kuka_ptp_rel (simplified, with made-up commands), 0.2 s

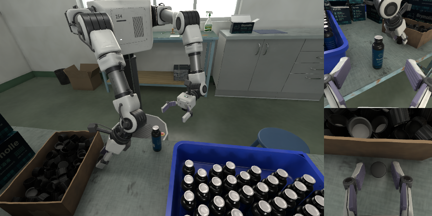R joints 94 3 60 -41 -62 -34, 578 -400 25, -33 -55 -77, -86 50 0, 50. L joints 92 -16 71 116 -72 19, 627 -101 115, 24 -96 -14, -97 -24 0, 96. Torso joints 682. Camera 1009 -414 489, -68 47 -56, 59 81 -4

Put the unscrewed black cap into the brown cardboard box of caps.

R: PTP_REL {A1 -0.23, A2 0.14, A3 -0.16, A4 -0.10, A5 0.10, A6 -0.02}
